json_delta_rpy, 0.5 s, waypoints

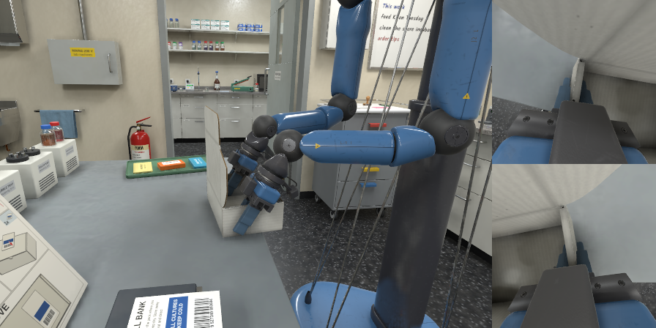R 484 -94 805, 52 6 -85, 12 -99 0, 13. L 478 130 804, 52 6 -85, 12 -99 0, 17. Base. Camera 563 738 1152, -15 -94 -30, -99 15 2

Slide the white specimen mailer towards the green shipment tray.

{"right": {"position": {"x": 2.3, "y": 0.2, "z": -1.2}, "grip": 0.09}, "left": {"position": {"x": 2.4, "y": 0.3, "z": -1.1}, "rotation": {"roll": 0.0, "pitch": -0.1, "yaw": 0.0}}, "base": {"forward": 0.0, "left": -0.2, "turn_left": 0.0}}
